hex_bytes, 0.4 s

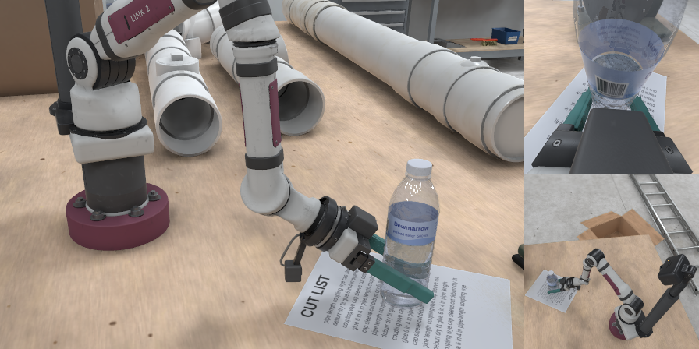R 215 442 634, 85 53 -3, -4 0 -100, 57. Camera 1278, 0 41 91, 100 0 0

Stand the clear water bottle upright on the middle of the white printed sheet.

7ED8018158008008004F3
